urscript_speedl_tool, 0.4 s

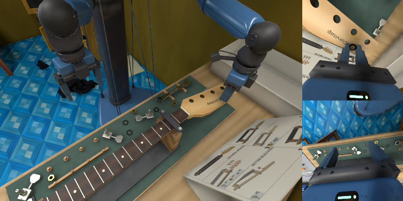R -189 412 369, 0 100 0, 75 0 66, 94. L 290 444 389, 0 100 0, 60 0 80, 22. Base. Camera 605, 4 78 62, 100 -6 0

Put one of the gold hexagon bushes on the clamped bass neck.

speedl(in_tool([0.000, 0.000, 0.000, 0.00, 0.00, 0.00]), a=5) # right
rq_move(0) # right
speedl(in_tool([0.000, 0.000, 0.001, 0.00, 0.00, 0.00]), a=5) # left
rq_move(159) # left
set_base([0.000, 0.000, 0.000])
